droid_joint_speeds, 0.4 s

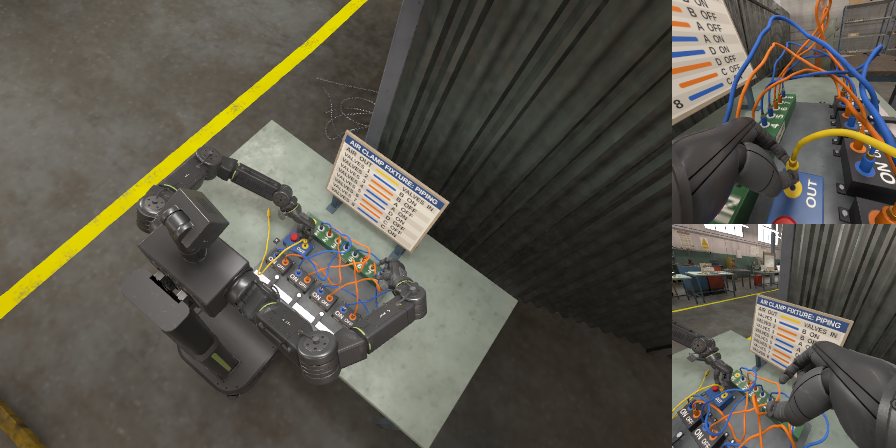R joints 18 132 -34 98 0 65 142, 372 -422 435, -15 55 -82, 97 26 0, 14, tips 13 21 105, 13 58 105, 6 36 62, -8 33 56, -18 33 50. L joints 67 21 -97 88 103 -30 4, 421 -113 95, -47 -36 -81, -56 83 -4, 2, tips 13 -28 104, 14 -48 105, 6 -38 52, -8 -36 47, -18 -35 43. Torso joints 846. Base. Camera -107 -485 1652, 38 19 -90, 62 -78 10

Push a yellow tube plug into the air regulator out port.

[0.00, 0.00, 0.00, 0.00, 0.00, 0.00, 0.00, 0.82, 0.000, 0.000, 0.000, 0.000, 0.000, 0.000, 0.000, 0.000, 0.000, 0.000, 0.000, 0.000, 0.000, 0.000, 0.000, 0.00, 0.01, 0.00, 0.01, 0.00, 0.00, 0.00, 1.00, 0.000, 0.000, 0.000, 0.000, 0.000, 0.000, 0.000, 0.000, 0.000, 0.000, 0.000, 0.000, 0.000, 0.000, 0.000, 0.000, 0.000, 0.000, 0.000]
